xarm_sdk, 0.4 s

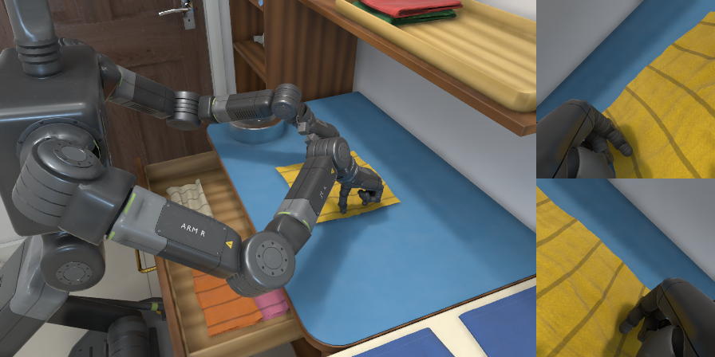R 624 -73 775, 3 0 -100, 99 14 3, 37, tips 15 3 124, 15 66 126, 6 44 75, -10 41 66, -21 39 60. L 625 126 775, 3 0 -100, -99 13 -3, 38, tips 15 -1 124, 15 -65 126, 6 -43 74, -10 -40 66, -21 -39 60. Base. Camera 183 -765 1470, 23 76 -61, 95 -31 -3
right.set_servo_cartesian([624.4, -73.2, 775.2, 178.5, 0.0, 98.1])
right.set_gripper_position(324)
right.move_thumb(15.3, 3.5, 124.1)
right.move_index(15.0, 66.2, 126.4)
right.move_middle(6.4, 43.9, 74.6)
right.move_ring(-9.6, 40.5, 65.8)
right.move_little(-21.3, 38.9, 59.7)
left.set_servo_cartesian([624.8, 126.3, 775.1, -178.4, 0.0, -97.3])
left.set_gripper_position(334)
left.move_thumb(15.3, -1.1, 124.1)
left.move_index(15.2, -64.6, 126.0)
left.move_middle(6.5, -43.2, 74.1)
left.move_ring(-9.6, -40.0, 65.8)
left.move_little(-20.9, -39.3, 59.6)
base.move(0.0, 0.0, 0.0)

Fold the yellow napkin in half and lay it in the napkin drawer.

right.set_servo_cartesian([629.3, -74.4, 772.7, 178.1, 0.0, 97.6])
right.set_gripper_position(0)
right.move_thumb(16.4, 36.5, 118.8)
right.move_index(18.7, 45.4, 116.7)
right.move_middle(6.4, 43.9, 71.6)
right.move_ring(-9.6, 40.5, 64.5)
right.move_little(-20.8, 38.9, 58.4)
left.set_servo_cartesian([629.6, 127.1, 772.3, -177.7, 0.0, -97.2])
left.set_gripper_position(0)
left.move_thumb(16.9, -36.6, 119.2)
left.move_index(18.8, -46.2, 117.2)
left.move_middle(6.5, -43.2, 72.4)
left.move_ring(-9.6, -40.0, 64.1)
left.move_little(-21.0, -39.3, 56.7)
base.move(-0.1, 0.0, 0.0)
